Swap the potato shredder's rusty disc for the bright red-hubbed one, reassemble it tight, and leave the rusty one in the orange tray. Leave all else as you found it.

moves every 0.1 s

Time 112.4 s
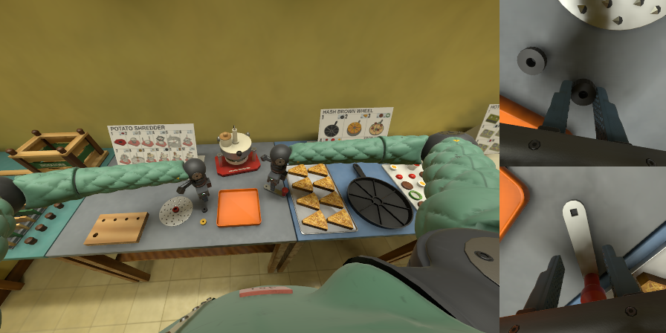C548 R534675371500600500552500585044e651586339 L447683359500600500457500590025e342590300 E486547

L499509499500500500515
L499504499500500500513
hold
hold
hold
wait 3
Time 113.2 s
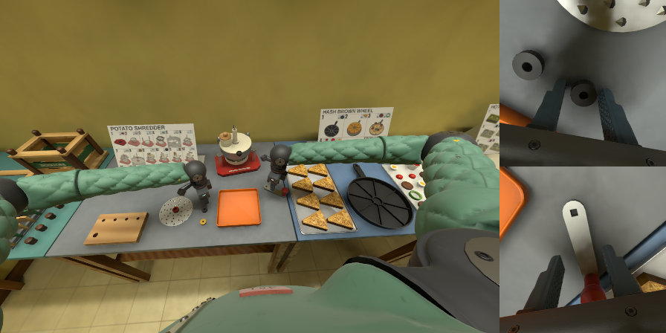C548 R534675371500600500552500585044e651586339 L446686359499600500457500590038e342592300 E486547

L500489500501501500500
L501479501501504500500
L506475506500513500500
L513474511500523500500
L520469517500535500500e517477527
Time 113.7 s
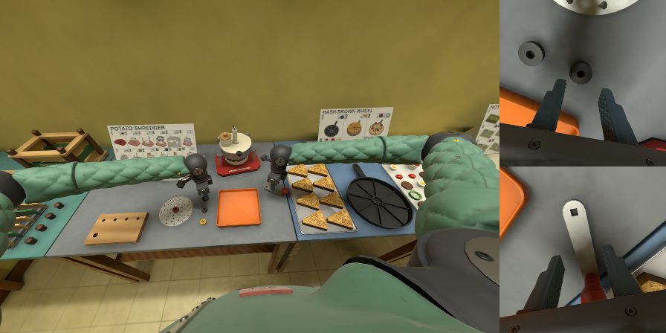C548 R534675371500600500552500585044e651586339 L449677362500600500475499597038e343586304 E486547

L524464522499543500500e520471531
L525461525500547500500
L526461525500549500500
L526461523500549500500
L526460524500550500500
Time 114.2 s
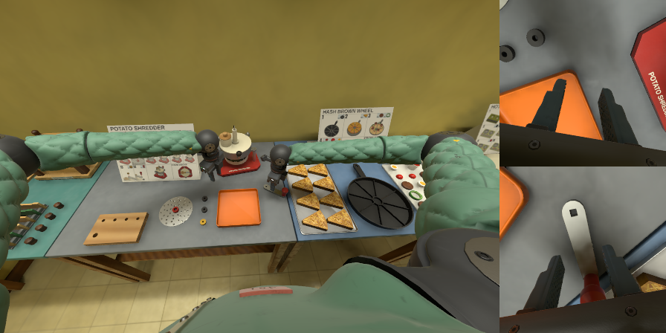C548 R533675371500600500552500585044e651586339 L463657375500600500557500582038e354571318 E486547

L525462523500549500500
L526462525500549500500
L528466526500549500500
L529471527500550500500e534483524
L529482527500547500500
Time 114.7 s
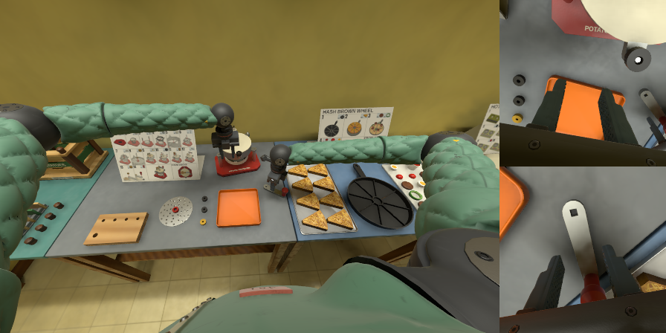C548 R533675371500600500552500585044e651586339 L478639389500600500600500503038e369559330 E486547

L529490527500543500500
L523497521500533500500
L516499515501523500500
L507500507501512499500
hold
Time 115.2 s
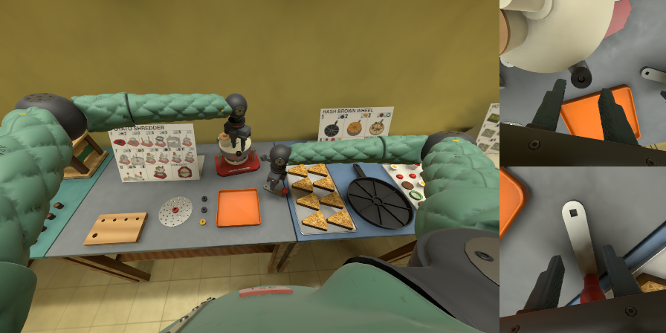C548 R533675371500600500552500585044e650586339 L489637399500600500587500451038e380558337 E486547

L499498498
hold
hold
hold
L500509499500505500500
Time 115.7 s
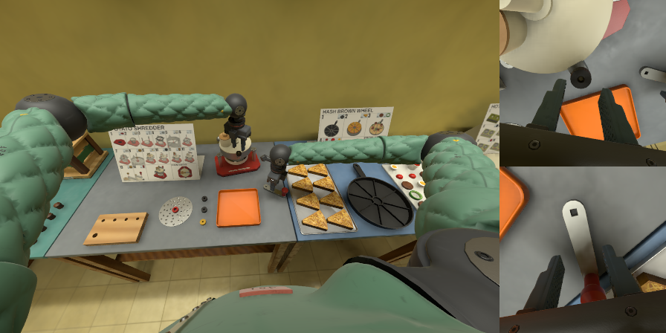C548 R533675371500600500552500585044e650586339 L489637399500600500587500451038e381558337 E486547

L499519499500510500500
L499523499500512500500
L499520499500512500500
L499511499
hold
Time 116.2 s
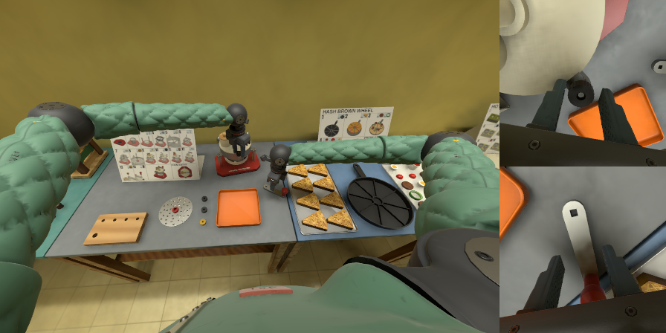C548 R533675371500600500552500585044e650586339 L489647400500600500577499437038e382563337 E486547

L500498498501501500500
L500499498500501500462
L499499499500500500500
hold
hold
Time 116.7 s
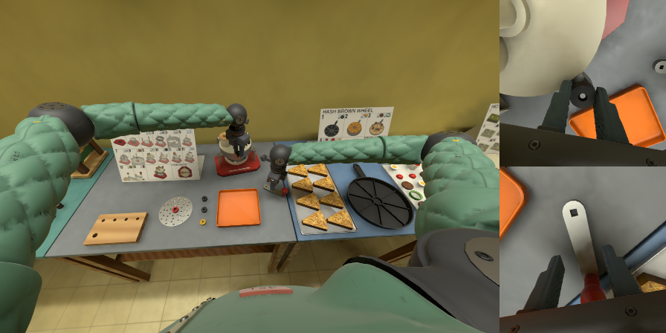C548 R533675371500600500552500585044e650586339 L489647400500600500577500436026e382563337 E486547

hold
hold
L500498498500478500500
L500498498500455500500
L500498498500446500500
L500498498500445500500e507506503
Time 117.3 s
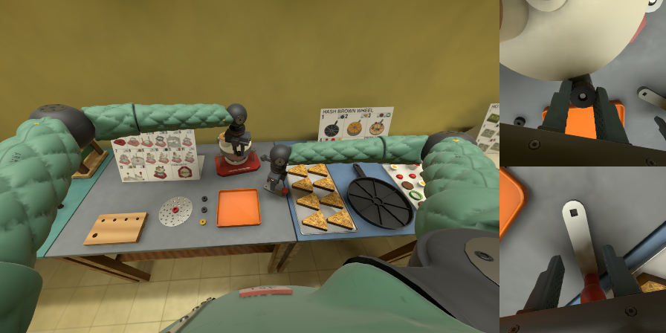C548 R533675371500600500552500585044e650586339 L489647400500600500598500483026e381565337 E486547

L500498498500444500500
L500498498500444500500
L500498498500444500500
L500498497500445500500
L500498497500444500500
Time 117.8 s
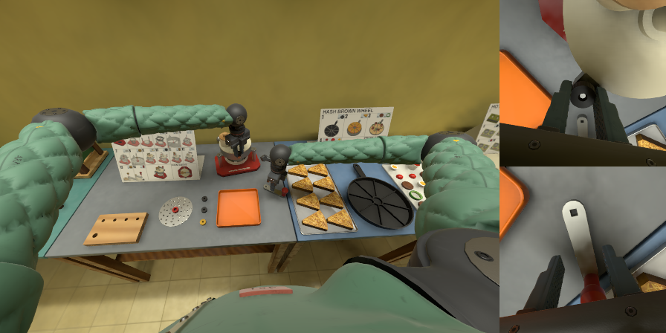C548 R533675371500600500552500585044e650586339 L489647400500600500573500569026e381567336 E486547

L500498498500446500500
L500498498500446500500e506508502
L500498498500446500500
L501498498500445500500
L500498498500444500500
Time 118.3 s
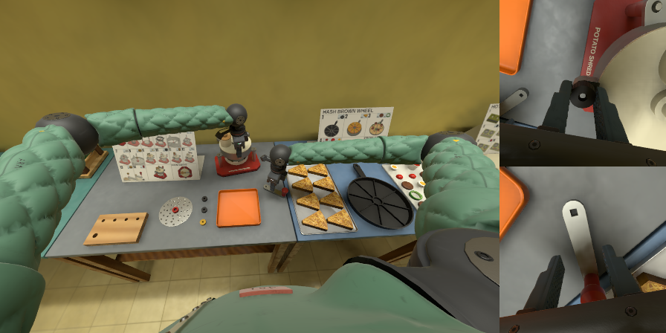C548 R533675371500600500552500585044e650586339 L489647400500600500472500596026e381570336 E486547

L500498498500444500500
L500498498500445500500e506508502
L500498498500445500500
L500498498500444500500
L500498498500446500500
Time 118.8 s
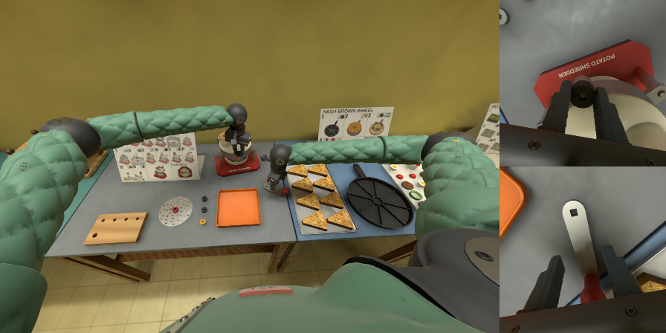C548 R533675371500600500552500585044e650586339 L489647400500600500403500526026e381573335 E486547

L500498498500444500500
L500498498500444500500
L500498498500445500500
L500498498500445500500
L500498498500444500500e505511500
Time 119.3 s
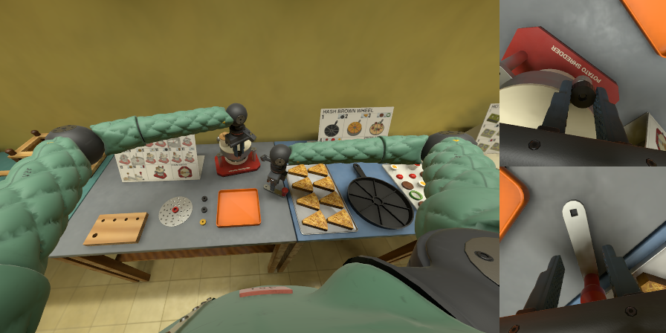C548 R533675371500600500552500585044e650586339 L489647400500600500428500431026e381579334 E486547

L500498498500445500500
L500498498500445500514
L500498498500458500508
L500498498500480500500
hold
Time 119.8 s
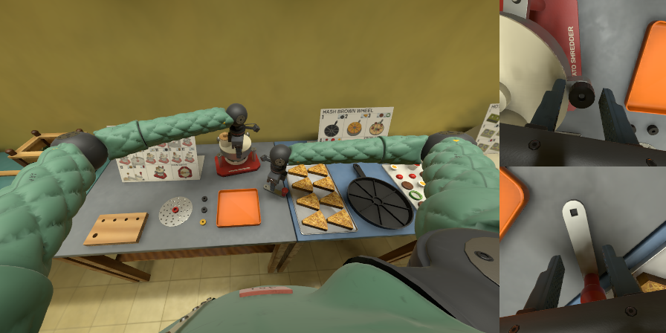C548 R533675371500600500552500585044e650586339 L489647400500600500497500400034e381583334 E486547

hold
L499499499500514500500
L499499499500536500500
L499498498500550500500
L500498498500554500500e504490504
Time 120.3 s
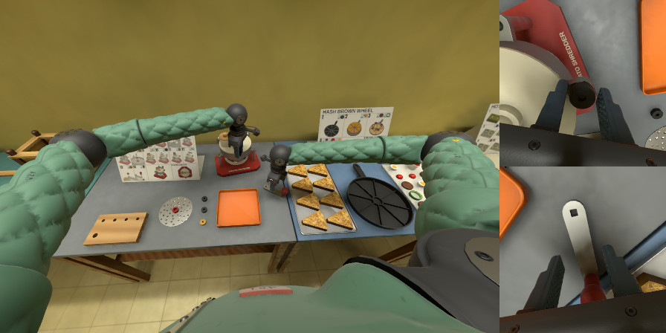C548 R533675371500600500552500585044e650587339 L489647400500600499455499411034e381581334 E486547

L500498499501555500500
L499498499501555500500
L499499498500554500500
L499498499499554500500
L499498499500554500500
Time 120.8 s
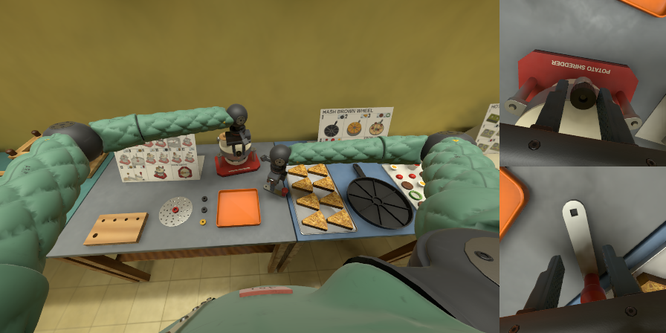C548 R533675371500600500552500585044e650587339 L489647400499600500400499492034e381575335 E486547

L499498499500555499500
L500498498500556499500
L499498498500554500500
L499498499500555500500
L500498499500554500500e506494504
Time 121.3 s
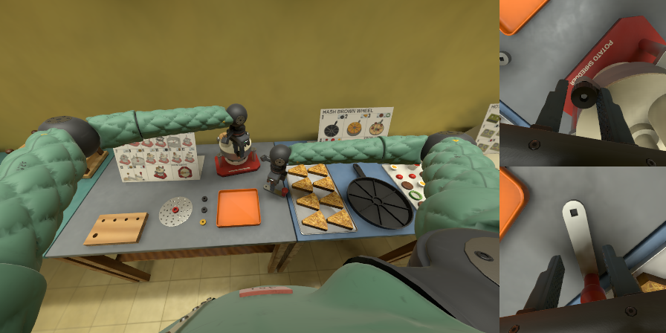C548 R533675371500600500552500585044e650587339 L489647400500600500441500581034e381572336 E486547

L500498499500555500500
L499499499500554500500
L499498499500555500500
L499498498500553500500
L500498498500554499500
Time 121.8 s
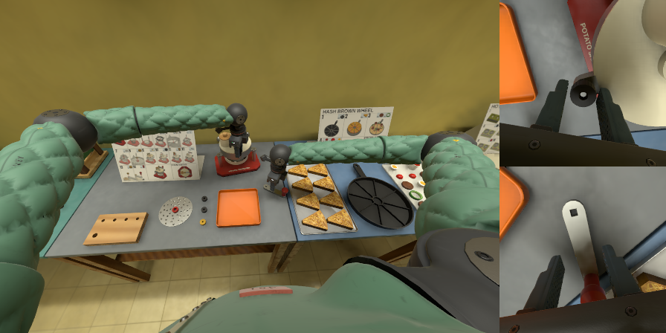C548 R533675371500600500552500585044e650586339 L489647400500600500538500592034e381567336 E486547

L500499499500554499500
L499499499500555500500
L499499498500555500500
L500498498500555500500e507495504
L499498499500554500500
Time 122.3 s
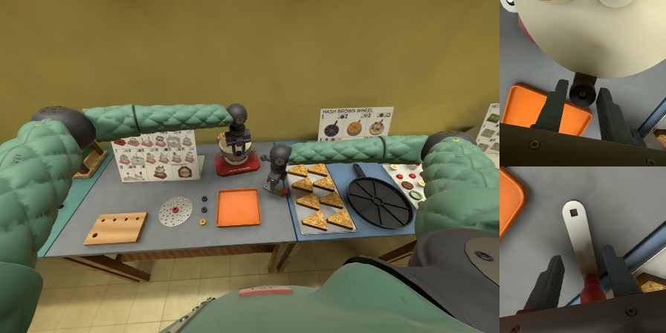C548 R533675371500600500552500585044e650586339 L489647399500600500599500517034e381565337 E486547

L499497499500555500500
L499499498500555500500
L500499499500548500466
L500499499500526500500
L499498499501509500500
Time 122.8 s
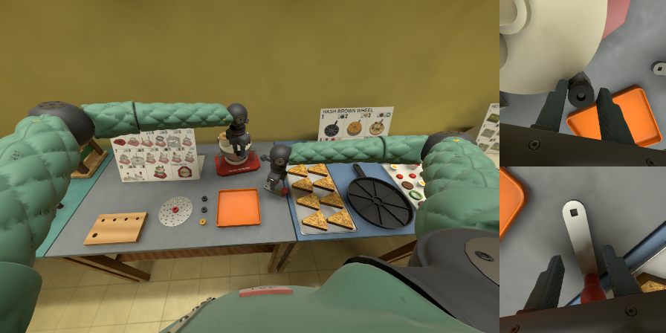C548 R533675371500600500552500585044e650586339 L489647400500600500578500437029e382563337 E486547

hold
hold
L500498497500499500500
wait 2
L500498497500477500500
L500498497500454500500
